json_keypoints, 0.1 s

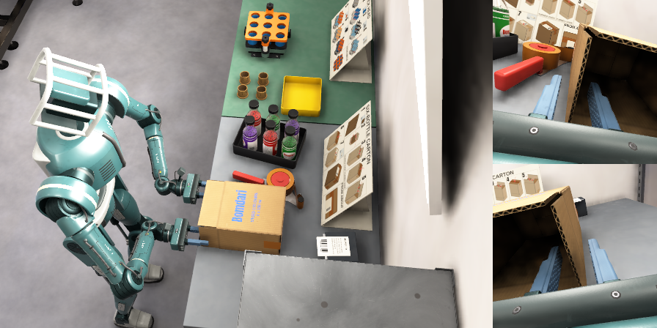R 437 -109 924, 100 -1 -2, -1 -100 1, 36. L 447 94 922, 100 -2 0, -2 -100 2, 36. Base. Camera 721 -1047 2703, -8 58 -81, 99 11 -2
{"right": {"points": [317.5, -107.1, 926.2, 437.8, -80.7, 923.6, 437.0, -136.8, 924.4]}, "left": {"points": [326.6, 96.0, 921.9, 446.1, 66.2, 922.7, 447.0, 122.0, 921.8]}, "base": [0.0, 0.0, 0.000]}

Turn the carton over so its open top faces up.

{"right": {"points": [317.3, -107.2, 926.1, 437.4, -98.8, 923.7, 437.1, -118.9, 924.0]}, "left": {"points": [325.8, 96.6, 921.8, 445.6, 83.6, 922.3, 446.0, 105.6, 922.0]}, "base": [0.0, -0.1, 0.000]}
